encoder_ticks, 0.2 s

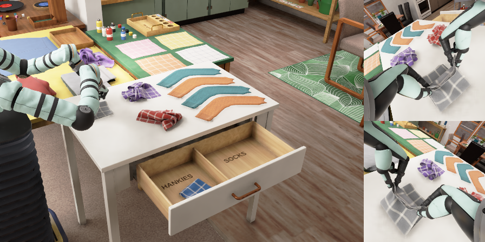R joints 58 39 -53 104 78 -87 92, 492 -37 939, -27 28 -92, 96 17 -23, 0, tips 11 33 105, 14 42 105, 5 38 53. L joints 42 25 -30 105 75 -108 84, 491 57 939, -26 -29 -92, -96 16 22, 0, tips 11 -32 105, 14 -43 105, 6 -38 53. Torso joints 289. Base. Camera -32 -1542 1853, 46 70 -55, 84 -54 2
2708,2494,1441,3231,2938,1062,3090,0,11,33,105,14,42,105,5,38,53,2526,2338,1712,3246,2900,816,3005,0,11,-32,105,14,-43,105,6,-38,53,289,0,0,2048

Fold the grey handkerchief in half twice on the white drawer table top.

2726,2470,1436,3145,2995,1062,3051,0,14,53,97,18,23,96,5,38,53,2552,2325,1710,3166,2934,814,2993,0,14,-50,97,17,-26,98,6,-38,53,289,0,0,2048
